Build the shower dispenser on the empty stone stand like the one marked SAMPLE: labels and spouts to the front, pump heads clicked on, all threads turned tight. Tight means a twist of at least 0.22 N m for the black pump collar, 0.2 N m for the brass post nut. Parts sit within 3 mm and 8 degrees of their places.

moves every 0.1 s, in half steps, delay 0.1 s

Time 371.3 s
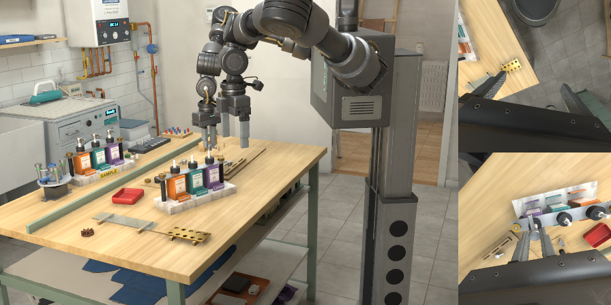C518 R480635684500600500424500435022e498529731 L503599576500600500541500409110e533511525

R500510500
R500510500
R500508500
R500508500
R502508499
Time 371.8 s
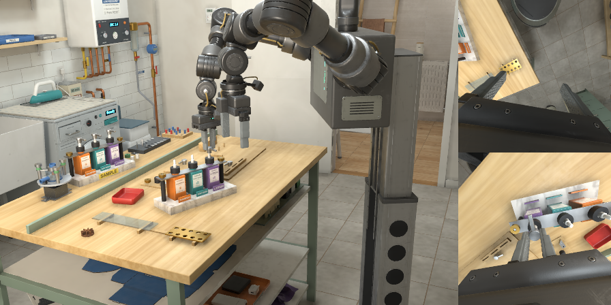C518 R480637684500600500424500436022e497531731 L503599576500600500541500409110e533511525

hold
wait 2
R500508500
R500510500
R500514500
R500520500
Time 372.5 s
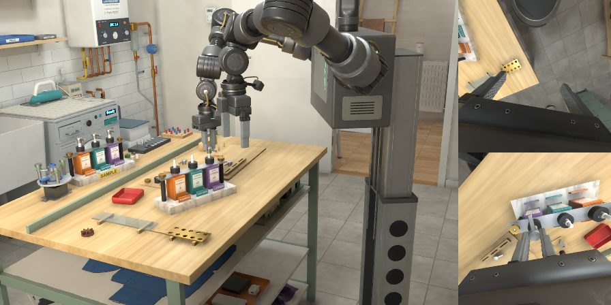C518 R480637684499600500424500436022e497531731 L504599576500600500541500409110e533511525

R501526502
R500528500
R502530499
R500530500
R500530500
